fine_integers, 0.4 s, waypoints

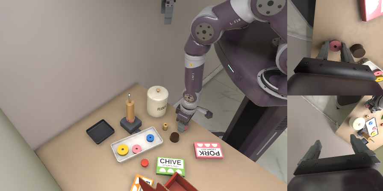R 333 -246 406, 0 0 -100, 0 100 0, 94. L 257 54 14, 0 0 -100, 63 77 0, 39. Base. Camera 488 588 783, -5 -69 -72, -100 6 1
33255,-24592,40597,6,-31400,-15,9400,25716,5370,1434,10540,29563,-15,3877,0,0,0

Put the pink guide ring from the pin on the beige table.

33269,-24596,40588,6,-31402,-18,9400,25787,5322,1353,10534,29561,-11,5372,-1,-7,-3
